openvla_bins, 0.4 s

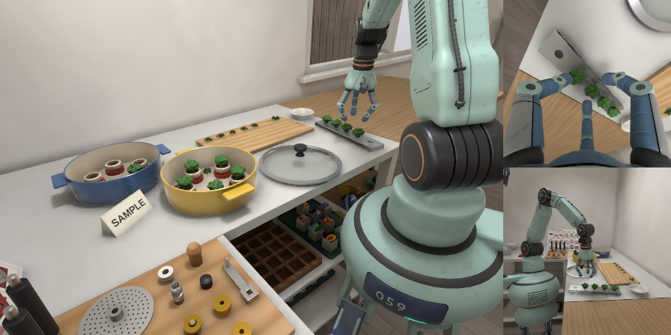R 339 -172 900, 4 85 53, -73 -34 60, 53, tips 0 -34 146, 30 17 147, -30 17 147. Base. Camera 395, -4 -87 -48

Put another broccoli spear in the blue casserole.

144 140 141 127 125 126 94 128 128 128 128 128 128 128 128 128 128 128 128
